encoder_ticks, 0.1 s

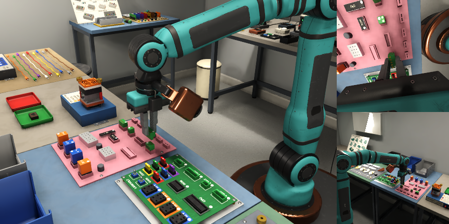R joints -1 -2 109 0 73 -104, 625 4 68, 0 -1 -100, -96 -26 0, 16. Camera 838 751 512, -31 -84 -45, -94 34 0
2041,2024,3290,2043,2875,859,16

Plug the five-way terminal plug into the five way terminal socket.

1949,1999,3314,2046,2876,949,0
